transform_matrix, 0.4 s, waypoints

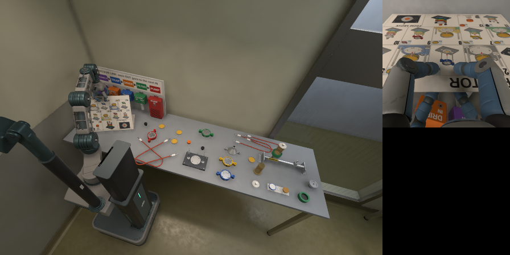R 320 -539 253, 0 1 -100, 93 -36 0, 43, tips 0 -31 158, 31 0 158, 0 31 158, -31 0 158. Base. Camera -623 354 1183, 13 -65 -75, -96 -27 6
matrix: 0.363 0.932 -0.001 0.320 0.932 -0.363 0.005 -0.539 0.005 -0.003 -1.000 0.253; gripper: 0.043; thumb: 0.000 -0.031 0.158; index: 0.031 0.000 0.158; middle: 0.000 0.031 0.158; ring: -0.031 0.000 0.158
base: 0.000 0.000 0.000

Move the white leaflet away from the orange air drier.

matrix: 0.363 0.932 0.000 0.320 0.932 -0.363 0.005 -0.539 0.005 -0.001 -1.000 0.254; gripper: 0.038; thumb: 0.000 -0.026 0.158; index: 0.026 0.000 0.158; middle: 0.000 0.026 0.158; ring: -0.026 0.000 0.158
